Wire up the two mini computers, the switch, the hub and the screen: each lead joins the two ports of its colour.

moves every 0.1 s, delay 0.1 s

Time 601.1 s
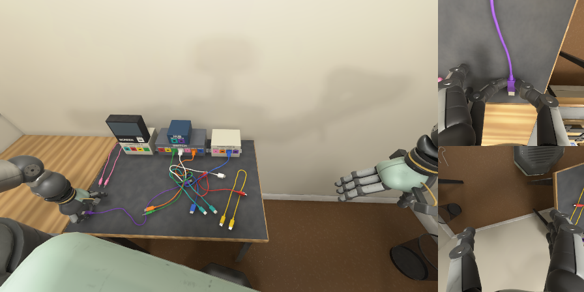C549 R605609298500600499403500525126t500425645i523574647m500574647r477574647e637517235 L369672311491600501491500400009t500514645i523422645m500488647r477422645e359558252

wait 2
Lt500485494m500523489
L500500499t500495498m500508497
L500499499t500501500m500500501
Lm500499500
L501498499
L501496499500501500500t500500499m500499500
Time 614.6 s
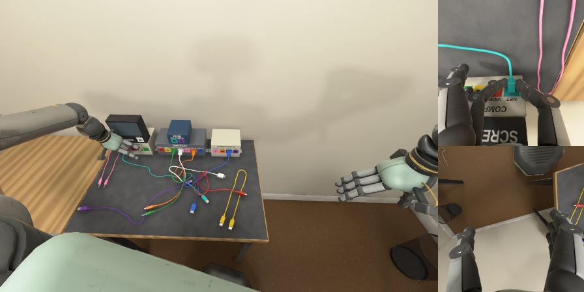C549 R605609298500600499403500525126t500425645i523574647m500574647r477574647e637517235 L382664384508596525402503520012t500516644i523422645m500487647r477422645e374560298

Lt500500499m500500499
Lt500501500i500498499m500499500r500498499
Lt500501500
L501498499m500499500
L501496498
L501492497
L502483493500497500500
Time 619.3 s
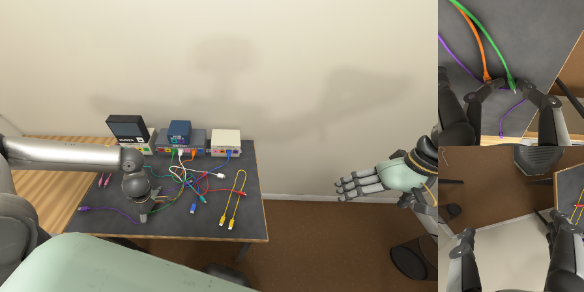C549 R604609298500600499403500525126t500425645i523574647m500574647r477574647e636517235 L431673312486599500500500400020t500519645i523398629m500481647r477398629e377565302

hold
L500504499t500498500m500502500
L500507499t500496500m500506500e505499506
L501507499e505500506
Lt500496500
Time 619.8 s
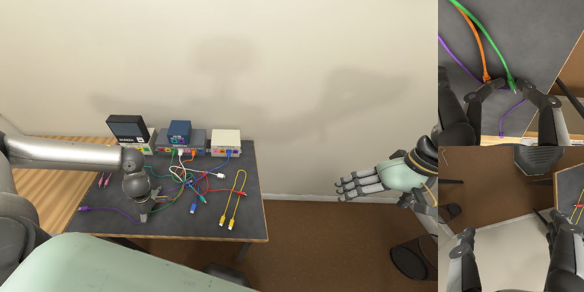C549 R604609299500600499403500525126t500425645i523574647m500574647r477574647e636517236 L431673312486599500500501400019t500518645i523398629m500482647r477398629e378565303

L501507499t500496500m500506500
L501507499t500496500m500506500
L501505499t500496500
L501500499t500496500m500505500
L499486500500502500500t500501500m500501500
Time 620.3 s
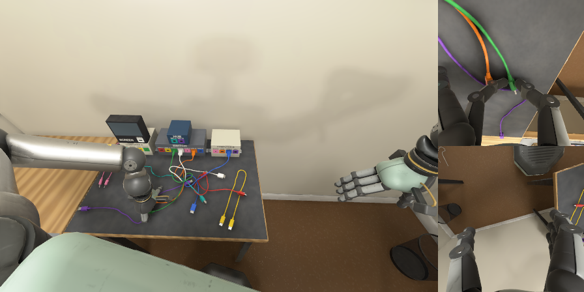C549 R605609299500600499403500525126t500425645i523574647m500574647r477574647e636517236 L431673312486599500500500400011t500516645i523398629m500487647r477398629e378565304

L494470503500506500500t500495498i500502502m500510496r500502502
L482462514500518500500t500489495i500505504m500518491r500505504
L470463525500530500500t500488495i500506505m500518491r500506505
L467473535500537500500t500486494i500506505m500518490r500506505
L468483543500541501500t500485493i500506505m500522489r500506505
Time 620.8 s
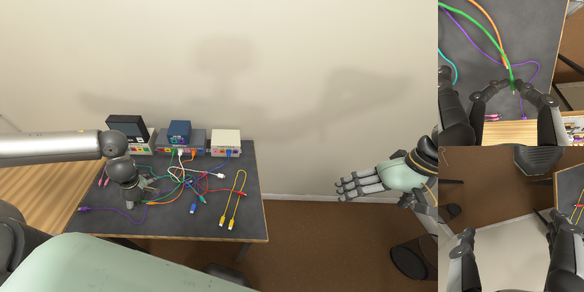C549 R604609298500600499403500525126t500425645i523574647m500574647r477574647e636517235 L422657321487599505467500405006t500514644i523402633m500491646r477402633e371559293

L472491546500542501500i500507505r500507505
L473493547500543501500t500484493i500507505r500507504
L477496548500544501500i500507504m500522488r500507504
L482500553501545501500i500507504r500507504
L489507557501544501500i500507504r500507504e512498525
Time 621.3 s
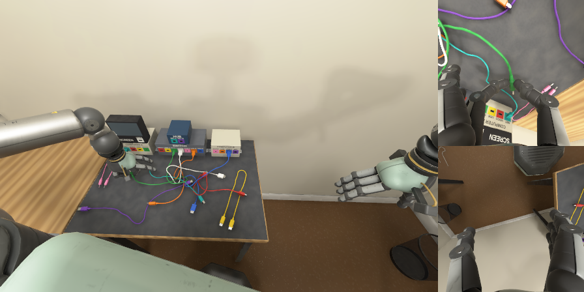C549 R605609298500600499403500525126t500425645i523574647m500574647r477574647e637517235 L408653347493599512409499458006t500513644i523412640m500490646r477412640e367557286

L497514559501541501500i500507504r500507504e520499534
L502518553502531501500i500506503r500507503e524502538
L502520540501518501500
L501514526501509501500
L501505515i500502501r500501501
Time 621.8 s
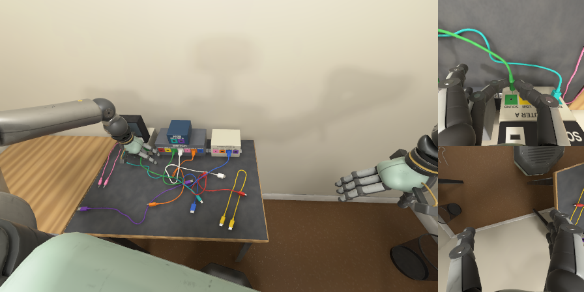C549 R604609298500600499403500525126t500425645i523574647m500574647r477574647e636517234 L407662374500599514401499512006t500513644i523421644m500490646r477422644e377557302

L500500506t500488495m500519491
Lt500493497i500502501m500512495r500501501
L501499499501500500500t500494498m500509496
hold
Lm500510496
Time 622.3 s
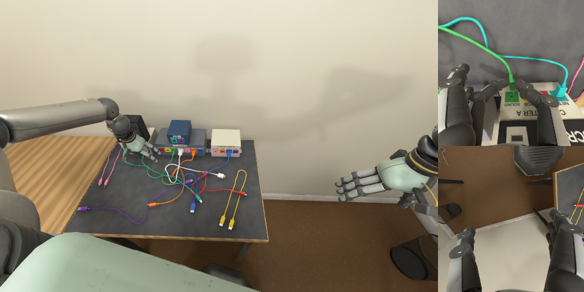C549 R604609298500600499403500525126t500425645i523574647m500574647r477574647e637517235 L407663377500599515401498513007t500514644i523422645m500490646r477423645e380558305

L500499500501503500500
L500499502503508500500
L500499503503508500500
L500499503501504500500
L500499504
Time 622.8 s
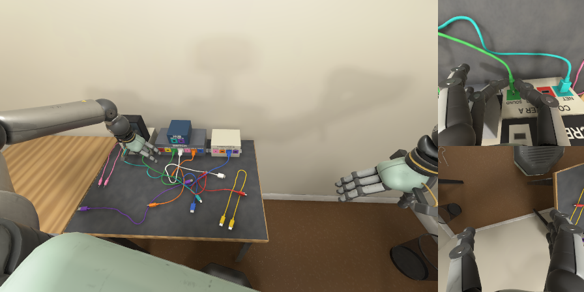C549 R604609298500600499403500525126t500425645i523574647m500574647r477574647e637517235 L407663379502598518402498522007t500514644i523423645m500490646r477423645e379558304

L501500506
L501499505
hold
Lt500492497m500513495r500499500
L500499501t500490496m500516493
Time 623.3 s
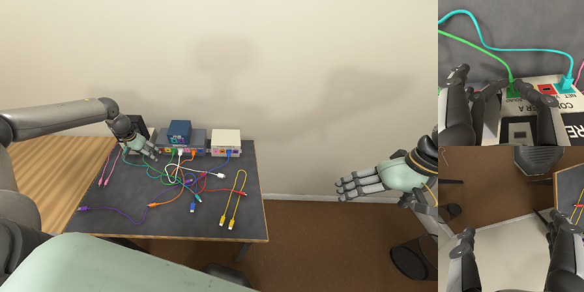C549 R604609298500600499403500525126t500425645i523574647m500574647r477574647e636517235 L408663380502598517403498522007t500514644i523423645m500490646r477423645e380559306

Lt500488495m500519491
L500500501502501499500t500487494m500522489
L500500502504502498500t500485493m500524487
L500500502504501499500
L500500503
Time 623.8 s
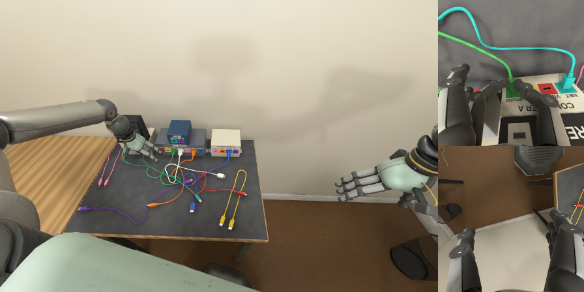C549 R604609298500600499403500525126t500425645i523574647m500574647r477574647e636517235 L407664381504598520403499524006t500513644i523423645m500490646r477422645e379559305

L500499502m500523488
L501498499
hold
L500499499
Lt500487494m500521489
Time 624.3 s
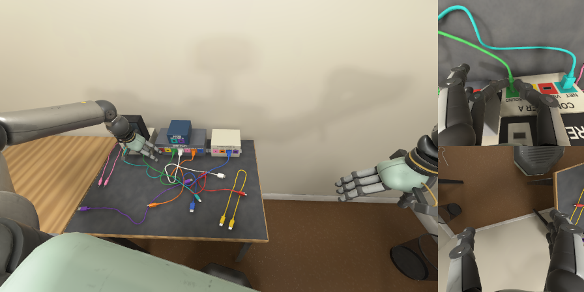C549 R605609298500600499403500525126t500425645i523574647m500574647r477574647e637517235 L407664381503598521403498523006t500513644i523423645m500490646r477422645e379559304

Lt500486494m500523488
Lt500491496m500516492
Lt500495498m500510496
hold
L501499498
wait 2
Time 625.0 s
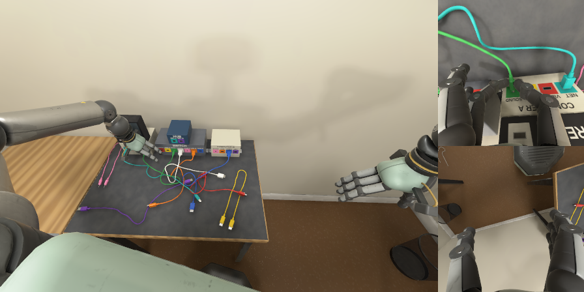C549 R604609298500600499403500525126t500425645i523574647m500574647r477574647e637517235 L408664381503598522403498523007t500514644i523423645m500490646r477422645e379559304

Lm500510496
Lt500497499m500505498
L500499499t500501500m500500501
Lm500499500
Lt500501500
Lt500501500m500499499
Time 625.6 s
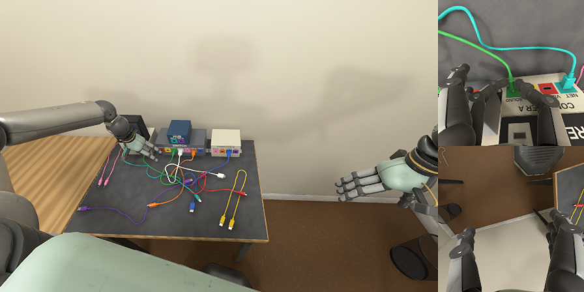C549 R604609298500600499403500525126t500425645i523574647m500574647r477574647e637517235 L407664381503598522403498523010t500515644i523423645m500488647r477422645e379559304

Lt500502500m500499499
L500498499t500503500m500498500
Lt500502500m500498500
Lt500500499m500499500
Lt500499500
Lt500500501i500489494m500498500r500489494
Lt500501501i500486492r500486492
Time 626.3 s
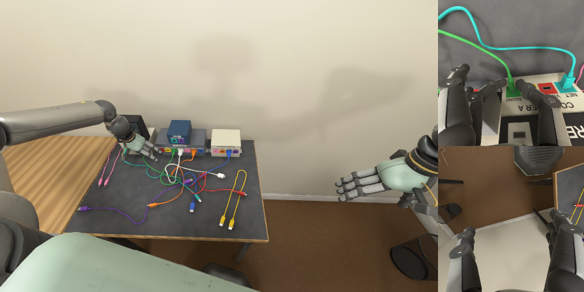C549 R604609298500600499403500525126t500425645i523574647m500574647r477574647e637517235 L407663381503598522403498523014t500517644i523423645m500485646r477422645e379559304

Li500486492r500486492
Li500487491r500487491
L500501499500498499500i500489492r500490492
L499503500500494497500i500491493r500495496
L499502501500494498500i500494495r500494494
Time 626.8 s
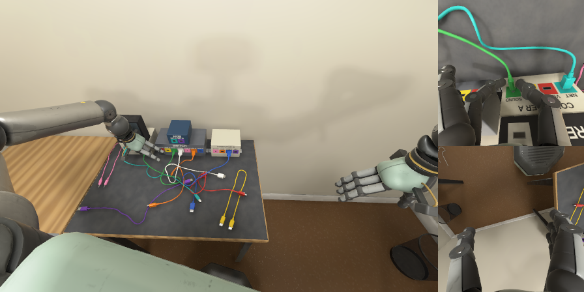C549 R604609298500600499403500525126t500425645i523574647m500574647r477574647e637517235 L407664381504598522403499522017t500518645i523404634m500484646r477403634e379559304

hold
Lr500496496
Lr500498498
Lr500496496
Lt500496500m500503500
L501499498t500495500m500505500
Lt500495500
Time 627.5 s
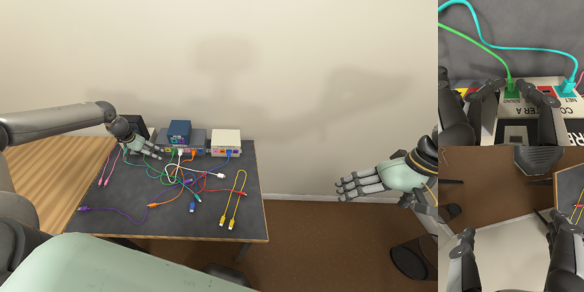C549 R604609298500600499403500525126t500425645i523574647m500574647r477574647e637517235 L407665381504598522401501517016t500517645i523398629m500484646r477402633e379560304

L501499499t500495500m500505500
Lt500499500m500501500
Lt500485493i500503503m500523488r500497497
L500498502501501500500t500472483i500505504m500541471r500500499
L500498508502502500500t500465475i500506505m500549458r500503502
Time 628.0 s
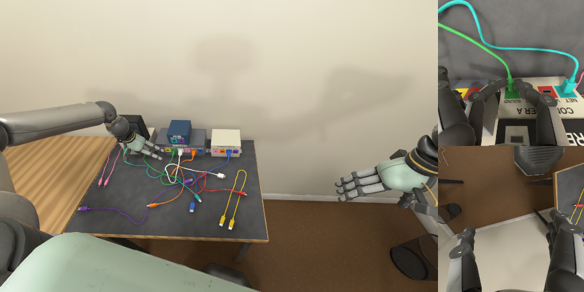C549 R604609298500600499403500525126t500425645i523574647m500574647r477574647e637517235 L407665381504598522401501517007t500513645i523398630m500488646r477402633e379560304

L501497512i500506505r500504503
L503496514502501499500t500467477i500506505r500503502
L503497514502501499500t500468478i500507505r500502501
L503496515i500507505
L503496516t500468478i500507504r500499499
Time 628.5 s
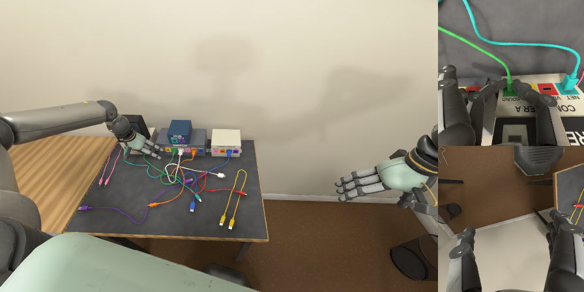C549 R605609299500600499403500525126t500425645i523574647m500574647r477574647e637517236 L407665384505597522402501519004t500510643i523407637m500489645r477412641e380560307

Li500507504
L503496509
L502497500i500506503
L502497496
L502497497
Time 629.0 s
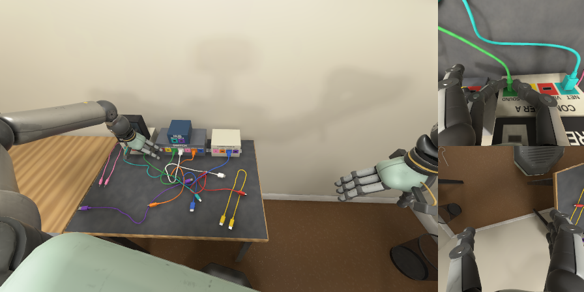C549 R605609299500600499403500525126t500425645i523574647m500574647r477574647e637517236 L407665384505597523402501519004t500510643i523416643m500489646r477416643e380560306

Li500504502
hold
Lt500469479m500547462
Lt500484492i500500499m500527486r500498499
L502497500t500501500i500498499m500501500r500499500
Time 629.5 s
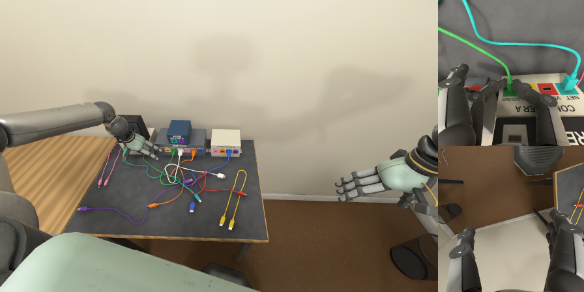C549 R605609298500600499403500525126t500425645i523574647m500574647r477574647e637517234 L407665383505597524402501519004t500510643i523422645m500489646r477416643e379560303

L502496500m500499500
L502494500
L502487496500501500500t500499499m500500499r500501500
L502477490500503500500t500501499i500497499m500499499r500498499
L507474476499509501500t500504500i500496498m500496500
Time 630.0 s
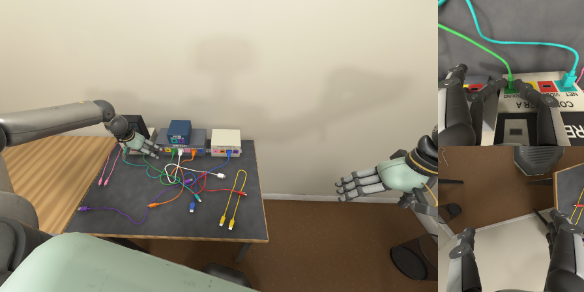C549 R605609298500600499403500525126t500425645i523574647m500574647r477574647e637517234 L407662383506597524402501520008t500513643i523420644m500487646r477416643e378559303

L513477460498516501500t500506501i500488493r500489493
L519484450497523501500t500506502i500487492m500496501r500488491
L522493447496526501500i500487491r500492494
L524499446496529502500t500503501i500491493
L525501445496530503500r500496497
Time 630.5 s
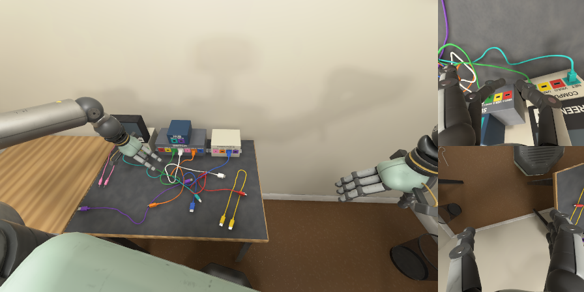C549 R605609298500600499403500525126t500425645i523574647m500574647r477574647e637517235 L415652362511598518414500551018t500518644i523405635m500483646r477407637e369556291

L524502446496530503500
L524505446497529503500r500491492
L523513446498527503500i500496497r500493494
L522521449498524502500r500496497e501502504
L518526457498518502500i500496496r500496496e503503508
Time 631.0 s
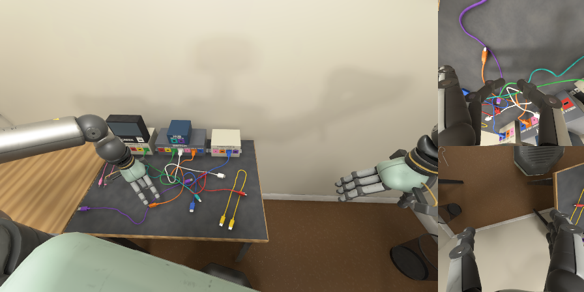C549 R604609298500600499403500525126t500425645i523574647m500574647r477574647e636517235 L428655333511599507454499589020t500520645i523403634m500482647r477401633e366558285

L511527472499509501500i500497497e504505509
L505521483499504500500r500498498e504504507
L502508493500501500500i500498498
hold
hold
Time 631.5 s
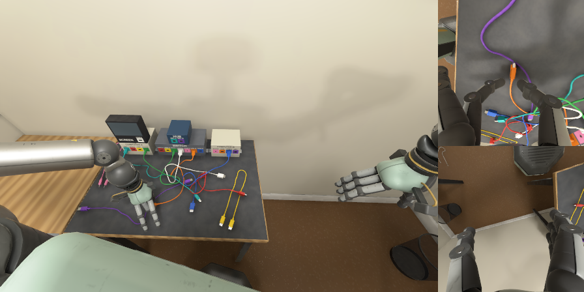C549 R605609298500600499403500525126t500425645i523574647m500574647r477574647e636517235 L433667319510599503471500596020t500520645i523398630m500482647r477397629e368559288

L500500499
L498504501498501501500
L495508502495501501500
L496512502496501501500
L499514500
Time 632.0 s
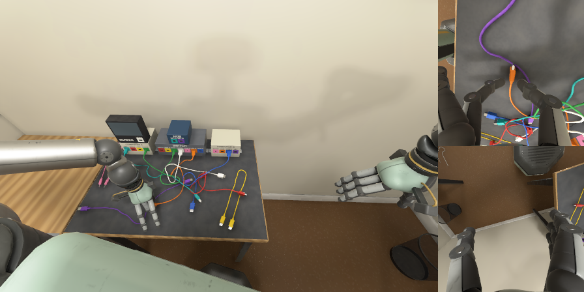C549 R605609298500600499403500525126t500425645i523574647m500574647r477574647e636517235 L432669319509600499471503596020t500520645i523398629m500482647r477397629e369559290

L500509499
hold
Lt500501501
hold
Lt500500501m500502500
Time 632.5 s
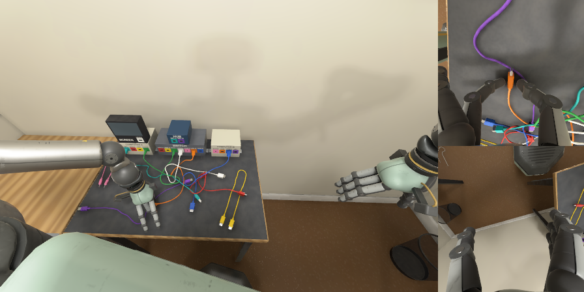C549 R604609298500600499403500525126t500425645i523574647m500574647r477574647e636517235 L432672320508600498472504596020t500519645i523398629m500482647r477397629e370560292

Lt500496500m500505500
hold
Lt500496500m500505500
Lt500496500m500505500
Lt500496500m500505500
Lt500496500m500505500
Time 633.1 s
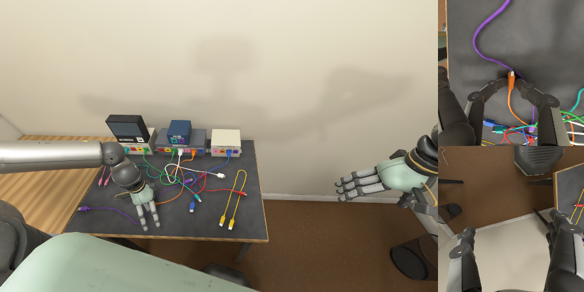C549 R605609298500600499403500525126t500425645i523574647m500574647r477574647e636517235 L432673319508600498472504596010t500515645i523398629m500488647r477397629e370561292

Lt500498499m500505498
Lt500493497i500503503m500513494r500504504
Lt500488494i500506505m500520489r500506505
Lt500486494i500506505m500521489r500506505
Li500506505m500521489r500506505
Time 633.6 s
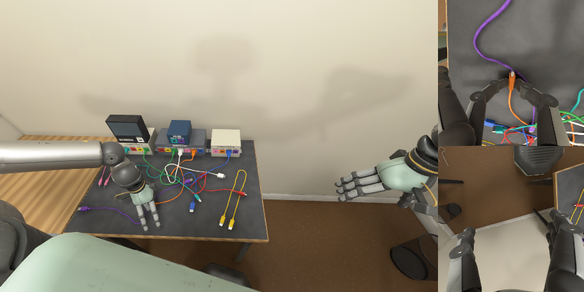C549 R604609298500600499403500525126t500425645i523574647m500574647r477574647e636517235 L432673319508600498472504596005t500513644i523400631m500491646r477400631e370561292

Li500506505r500506505
L500498499i500507505r500507505
L502496498i500507504r500506504
L511491493500499500500i500507504
L520486487498496499500i500507504r500505503
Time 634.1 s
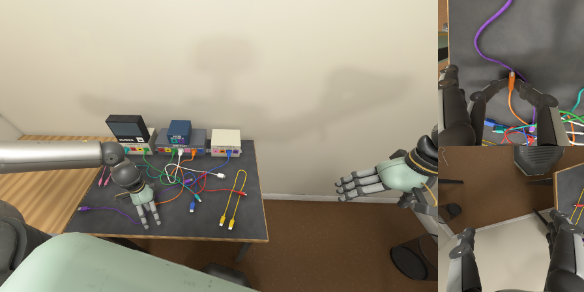C549 R605609298500600499403500525126t500425645i523574647m500574647r477574647e637517235 L433672319508600498472504596005t500513644i523410639m500491646r477410639e370560292

L523489487492484496500i500507504r500505503
L519495489485472493500i500507504r500505503
L515499490483467489500i500506503r500504502
L513500492484465486500
L511500491485465484500
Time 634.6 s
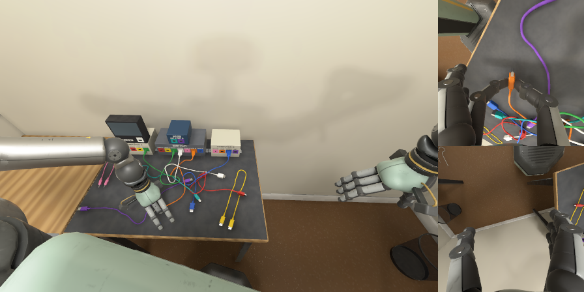C549 R604609298500600499403500525126t500425645i523574647m500574647r477574647e636517235 L443668313521597485442525577004t500513644i523419644m500491646r477416643e371561293

L510500491488466483500i500502501r500503501
L510500490491466482500
L511501489494465481500
L513501487497465479500r500503501
L516501485499468480500
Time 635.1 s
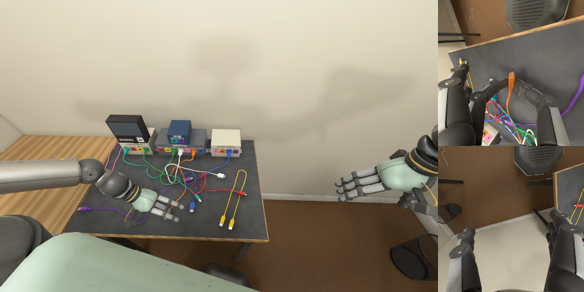C549 R605609298500600499403500525126t500425645i523574647m500574647r477574647e637517235 L451668308560580493422560519004t500513644i523422645m500491646r477420644e363561276

L521502484500479487500
L524503484501492495500
L516504489
L506504495
L501503498
